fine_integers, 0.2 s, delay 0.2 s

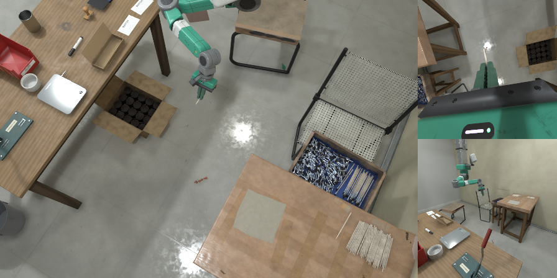R 434 1 398, 39 0 -92, -1 -100 0, 4. Base. Camera 1053 405 1867, -29 -17 -94, -50 87 0
43405,133,39813,30767,-82,6282,356,0,0,0

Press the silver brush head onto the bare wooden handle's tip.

43391,136,39809,30764,-82,6292,0,220,-12926,0
